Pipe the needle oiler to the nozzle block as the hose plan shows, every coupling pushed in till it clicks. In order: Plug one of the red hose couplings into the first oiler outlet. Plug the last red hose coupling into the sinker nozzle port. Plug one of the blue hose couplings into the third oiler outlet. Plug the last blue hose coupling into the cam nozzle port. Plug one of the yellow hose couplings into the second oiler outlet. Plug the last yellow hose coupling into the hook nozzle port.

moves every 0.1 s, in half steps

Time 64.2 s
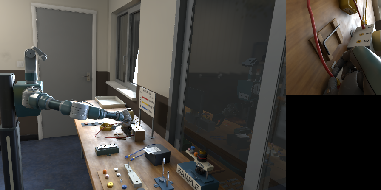C512 R483656607545588514453510588000t518537606i519553607m506544568r490541561l479540555e413589534

Rt500506498i501495498m500500501
R497496501t500507497i501494497m500500499
Rt500508497r500500499l501501499
Rt500508496i501493496
Rm500500499
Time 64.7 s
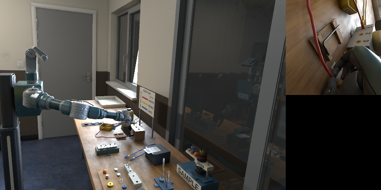C512 R482656607545588514453510588000t518537607i519553608m506544568r490541561l479540555e412588533

Rt500505497i500496497m500500501r500500501l500500501
Rt499499499i499503499m500500502r500499503
Rt500495501i499508500r500498504l500500503
Rt500494501i499508500m500500502l500500503
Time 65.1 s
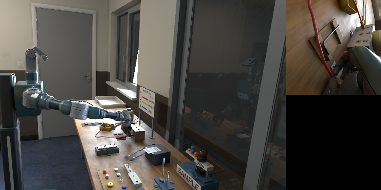C512 R483656607545588514454510588000t517536606i519557607m506544570r490540563l479540556e412588532

Rt500495500i499507500m500500502r500500502l500500502
Ri500503500m500500502r500500502l500500501
Rt500500499m500500502l500499501
R496496502i500499500m500500502
